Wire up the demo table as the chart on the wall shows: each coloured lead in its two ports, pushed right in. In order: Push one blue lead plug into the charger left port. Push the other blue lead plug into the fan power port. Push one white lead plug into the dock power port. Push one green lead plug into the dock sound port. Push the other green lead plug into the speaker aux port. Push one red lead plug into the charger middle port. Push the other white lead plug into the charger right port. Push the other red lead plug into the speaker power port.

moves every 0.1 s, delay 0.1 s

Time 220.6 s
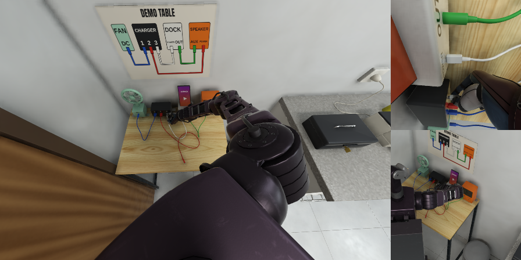C560 R458667376418511555495596474000t507539602i513550607m506537553r492537547l481535543e531591330 E458560

R497495508t512523487i508464478
R496495509
R496495509t512524487i508463477
R496496507t509526484
hold
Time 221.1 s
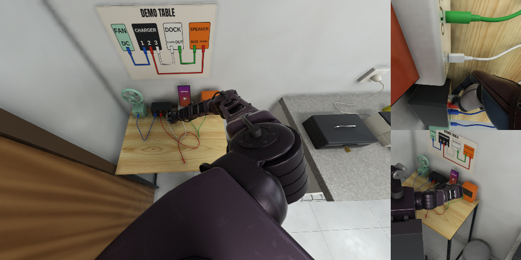C560 R458667377418511556495596474000t508539602i513550607m506537553r492537547l481535543e531591330 E458560

hold
hold
R498500502t505513494i503479492
R500503499t500499500i500499500
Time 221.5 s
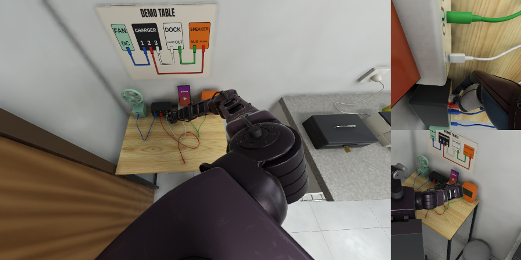C560 R458667377418511556495596474000t506540601i513551607m506537553r492537547l481535543e531591330 E458560

R502502498t500497501i498502500
R505500499t499496500i494506499
R506498495t502488501i497509499m500499502r500500501l500500501
R508494492t505484502i498507499m500500505r500497503l501498503
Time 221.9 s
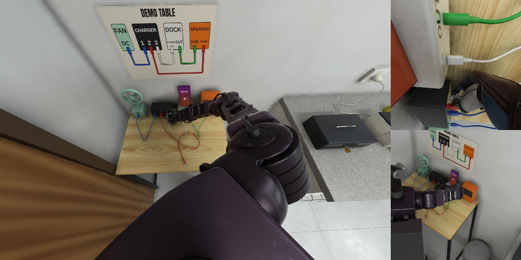C560 R459667375418510556494597475000t506536602i514553606m506537553r492537547l481535543e534592328 E458560

R508489486t505487502i499503499m500499506r500499504l500499503
R508483480499501500500m500500505r500498506l501498505
R508480472495505498500t502498501m499500504e537508484
R510478466490510496500i500499500r500499504
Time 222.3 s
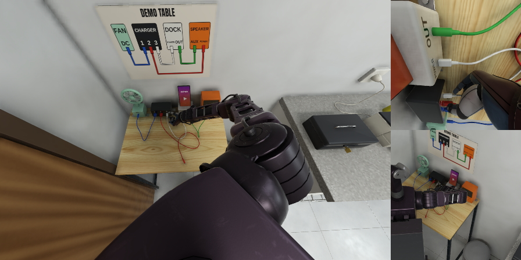C560 R462663370418511557495596474013t511522604i513558605m506536559r492535551l482534547e543593326 E458560

R510480464485515494500l500500501
R508483465481519493500t501500500m500500502l500500501
R507488467479520492500r500500501
R507491469478521492500
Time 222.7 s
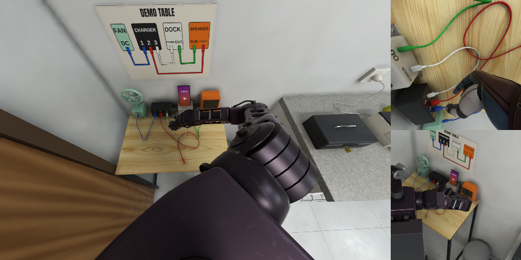C560 R467655357433530568495589455013t512522604i513558605m505536561r492534555l482533549e554596321 E458560

R506494470478521492500e494498504
R505495471478521491500
R505496473478521491500
R505498473478521491500
